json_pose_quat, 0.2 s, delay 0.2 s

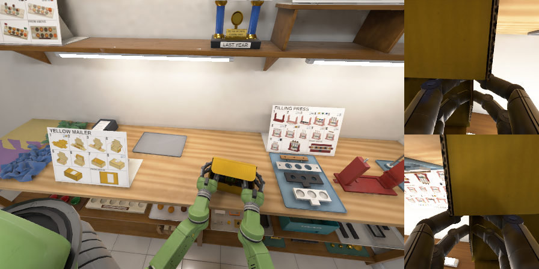R 577 -108 113, 100 -3 -5, 3 100 1, 1, tips 19 -10 146, 18 7 146, -18 8 146, -18 -10 147. L 581 95 117, 100 0 -5, 0 100 -2, 0, tips 18 7 145, 18 -6 145, -18 -7 145, -18 5 145. Base. Camera 112 22 754, 72 19 -66, 26 -97 0
{"right": {"position": [0.577, -0.108, 0.113], "rotation": [0.688, 0.015, 0.726, -0.005], "gripper": 0.001, "thumb": [0.019, -0.010, 0.146], "index": [0.018, 0.007, 0.146], "middle": [-0.018, 0.008, 0.146], "ring": [-0.018, -0.010, 0.147]}, "left": {"position": [0.581, 0.095, 0.117], "rotation": [0.690, -0.006, 0.724, -0.005], "gripper": 0.000, "thumb": [0.018, 0.007, 0.145], "index": [0.018, -0.006, 0.145], "middle": [-0.018, -0.007, 0.145], "ring": [-0.018, 0.005, 0.145]}, "base": [0.000, 0.000, 0.000]}

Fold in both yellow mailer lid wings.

{"right": {"position": [0.578, -0.108, 0.114], "gripper": 0.028, "thumb": [0.019, -0.025, 0.147], "index": [0.018, 0.020, 0.146], "middle": [-0.018, 0.021, 0.147], "ring": [-0.018, -0.024, 0.146]}, "left": {"position": [0.582, 0.094, 0.115], "rotation": [0.689, -0.005, 0.725, -0.004], "thumb": [0.018, -0.018, 0.130], "index": [0.018, 0.029, 0.120], "middle": [-0.018, 0.027, 0.122], "ring": [-0.018, -0.029, 0.121]}}
